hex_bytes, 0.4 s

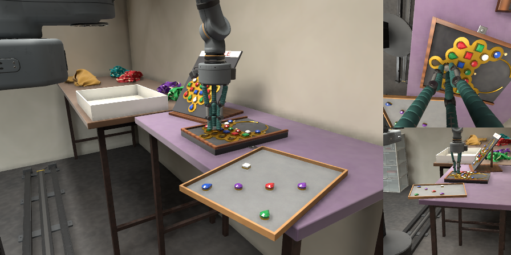R 66 270 885, -2 100 -1, 3 1 100, 16. Camera 325, -1 30 95, 100 3 0

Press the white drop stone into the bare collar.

7FB7F783A800800800EC2
